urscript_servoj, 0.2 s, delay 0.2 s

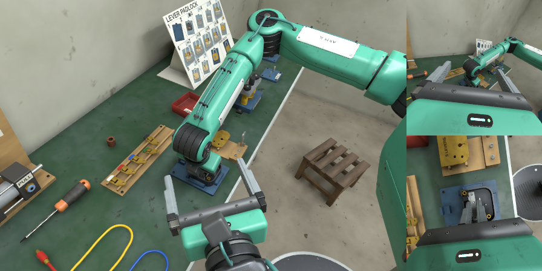R joints 93 26 -113 99 89 -93 -1, 539 -176 31, -12 -42 -90, -96 28 0, 12. L joints 26 16 -7 133 -109 70 -5, 506 70 316, 42 -90 -7, -89 -43 15, 110. Torso joints 589. Base. Camera 478 344 675, 10 -71 -70, -98 -21 7
servoj([1.6257, 0.4548, -1.9802, 1.7262, 1.5457, -1.6300, -0.0185]) # right
rq_move(227) # right
servoj([0.4559, 0.2781, -0.1263, 2.3203, -1.9042, 1.2183, -0.0937]) # left
rq_move(0) # left
set_torso([0.589])
set_base([0.000, 0.000, 0.0000])

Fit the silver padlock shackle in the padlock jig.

servoj([1.6479, 0.4647, -1.9668, 1.7415, 1.5624, -1.6509, -0.0248]) # right
rq_move(226) # right
